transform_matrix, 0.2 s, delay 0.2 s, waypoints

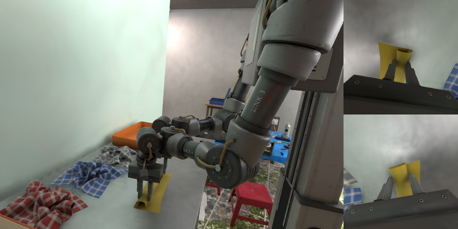R 431 -50 28, 0 0 -100, -100 -8 0, 41. L 417 136 27, 0 0 -100, 100 8 0, 23. Base. Camera 201 670 452, 25 -94 -21, -96 -27 8
right matrix: 0.078 -0.997 -0.002 0.431 -0.997 -0.078 0.000 -0.050 0.000 0.002 -1.000 0.028; gripper: 0.041
left matrix: -0.079 0.997 -0.002 0.417 0.997 0.079 -0.004 0.136 -0.004 -0.002 -1.000 0.027; gripper: 0.023
base: 0.000 0.000 0.000

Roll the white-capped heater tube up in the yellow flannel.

right matrix: 0.078 -0.997 0.005 0.430 -0.997 -0.078 -0.001 -0.050 0.002 -0.005 -1.000 0.027; gripper: 0.035
left matrix: -0.080 0.997 0.010 0.417 0.997 0.080 -0.004 0.136 -0.005 0.010 -1.000 0.027; gripper: 0.021
base: 0.000 0.000 -0.001
